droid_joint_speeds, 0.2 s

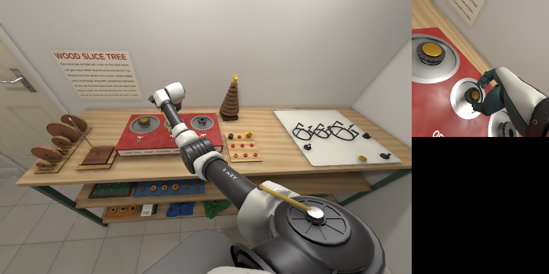R joints 63 4 48 -6 -71 13, 725 -296 124, -1 0 -100, 96 -27 -1, 39, tips 15 20 124, 24 73 125, 7 76 125, -10 40 65, -22 40 58. Torso joints 308. Base. Head -36 41. Camera 93 -52 611, 57 -43 -70, -58 -81 4

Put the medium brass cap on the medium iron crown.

[-0.19, 0.22, 0.52, -0.08, -0.41, 0.34, 0.61, 0.000, 0.000, 0.000, 0.000, 0.000, 0.000, 0.001, -0.006, -0.004, 0.000, 0.000, 0.005, 0.005, -0.002, 0.007, 0.000, 0.000, 0.000, 0.00, 0.00, 0.00]
